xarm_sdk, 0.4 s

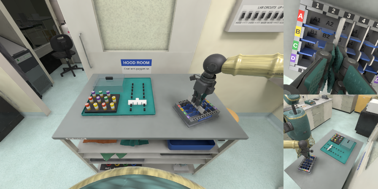R 625 -215 109, 1 0 -100, 51 -86 1, 2. Head 11 42. Camera 133 15 554, 73 14 -66, 19 -98 0
arm.set_servo_cartesian([625.3, -215.5, 109.1, 179.7, -0.2, 30.5])
arm.set_gripper_position(16)
head.move(10.7, 41.6)

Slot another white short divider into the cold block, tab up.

arm.set_servo_cartesian([625.5, -215.2, 79.0, 179.7, -0.2, 30.5])
arm.set_gripper_position(0)
head.move(10.8, 41.6)
